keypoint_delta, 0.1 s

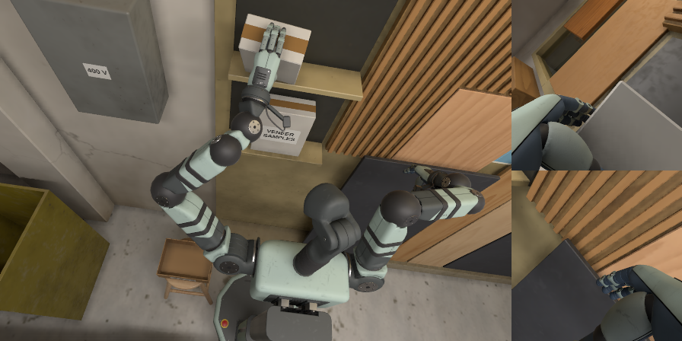R 658 842 483, -1 100 0, 7 0 100, 81, tips 13 -10 103, 18 89 104, 3 90 105, -11 90 102. L 100 431 583, 26 16 95, -4 99 -16, 81, tips 13 15 101, 18 -89 103, 3 -89 104, -11 -94 100. Camera 2170, 10 86 51, 99 -12 0

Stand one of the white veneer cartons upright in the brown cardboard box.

R500500499500499500500499500 L497476497496526482501531505t500500500i500497499m501496499r500500500
